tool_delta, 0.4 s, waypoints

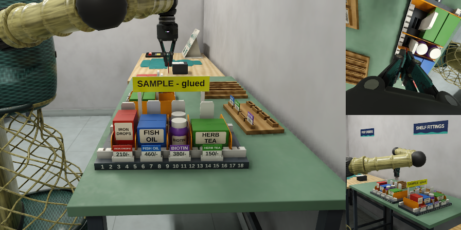R -21 184 1171, 1 100 0, -100 1 -6, 2. Base. Camera 384, 0 33 94, 100 1 0

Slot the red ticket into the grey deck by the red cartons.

R415618501498499502498
